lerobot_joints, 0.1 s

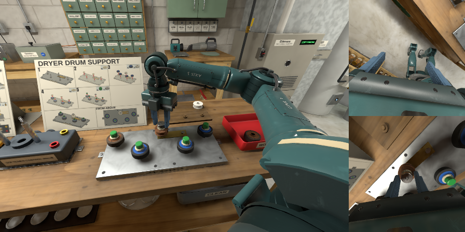R joints 94 53 -82 101 -85 100 -72, 458 -257 81, -1 0 -100, -86 -51 1, 37. L joints -6 131 43 108 140 -103 42, 309 271 302, 0 1 -100, 0 -100 -1, 110. Torso joints 264. Base. Head -37 34. Camera 100 -53 390, 66 -49 -56, -60 -80 0
{"right_j1.pos": 93.9, "right_j2.pos": 53.4, "right_j3.pos": -82.4, "right_j4.pos": 101.5, "right_j5.pos": -84.9, "right_j6.pos": 100.4, "right_j7.pos": -72.0, "right_grip.pos": 34, "left_j1.pos": -5.9, "left_j2.pos": 130.9, "left_j3.pos": 42.7, "left_j4.pos": 107.8, "left_j5.pos": 140.3, "left_j6.pos": -102.8, "left_j7.pos": 42.0, "left_grip.pos": 100, "t1.pos": 264.2, "forward.pos": 0.0, "left.pos": 0.0, "turn_left.pos": 0.0, "pan.pos": -36.6, "tilt.pos": 34.4}

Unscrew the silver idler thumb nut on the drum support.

{"right_j1.pos": 94.6, "right_j2.pos": 53.7, "right_j3.pos": -83.3, "right_j4.pos": 101.6, "right_j5.pos": -84.5, "right_j6.pos": 99.6, "right_j7.pos": -46.1, "right_grip.pos": 34, "left_j1.pos": -5.9, "left_j2.pos": 131.0, "left_j3.pos": 42.8, "left_j4.pos": 107.7, "left_j5.pos": 140.3, "left_j6.pos": -102.9, "left_j7.pos": 42.0, "left_grip.pos": 100, "t1.pos": 264.1, "forward.pos": -0.1, "left.pos": 0.0, "turn_left.pos": 0.0, "pan.pos": -36.5, "tilt.pos": 34.4}
